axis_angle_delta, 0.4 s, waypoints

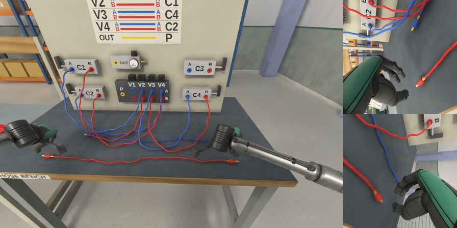R 532 -249 68, -1 -61 -79, 100 -4 1, 20, tips 15 30 124, 23 65 126, 7 65 125, -10 40 66, -21 39 60. L 552 522 70, 3 61 -79, -100 3 -2, 24, tips 15 -27 125, 24 -68 126, 6 -63 124, -10 -40 66, -21 -39 60. Base. Head 0 28. Camera 134 0 498, 84 0 -54, 0 -100 0

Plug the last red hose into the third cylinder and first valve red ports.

right position: 0.0 0.0 0.0; gripper: 2.0; thumb: 0.0 0.1 0.0; index: 0.0 0.0 0.0; middle: 0.0 0.0 0.0; ring: 0.0 0.0 -0.1; little: 0.0 0.0 0.0
left position: 0.0 0.0 0.0; gripper: 7.1; thumb: 0.0 3.9 -0.2; index: -0.8 -3.8 -0.3; middle: 0.0 2.0 -4.6; ring: 0.0 0.0 0.0; little: 0.0 0.0 0.0
